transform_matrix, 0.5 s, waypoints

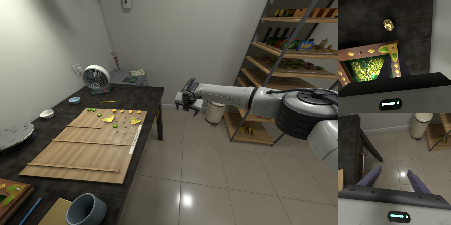R 688 -21 86, 52 0 -85, -22 -97 -14, 96. L -96 817 60, 0 0 -100, 2 100 0, 26. Base. Camera 154 12 527, 75 10 -65, 14 -99 0
right matrix: 0.824 -0.217 0.524 0.688 -0.256 -0.967 0.002 -0.021 0.506 -0.136 -0.852 0.086; gripper: 0.096
left matrix: -1.000 0.019 0.002 -0.096 0.019 1.000 0.004 0.817 -0.002 0.004 -1.000 0.060; gripper: 0.026
base: 0.000 0.000 0.000

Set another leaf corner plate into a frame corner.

right matrix: 0.823 -0.217 0.524 0.688 -0.257 -0.966 0.003 -0.021 0.506 -0.137 -0.852 0.086
left matrix: -1.000 0.027 0.001 -0.096 0.027 1.000 0.004 0.817 -0.001 0.004 -1.000 0.053; gripper: 0.036
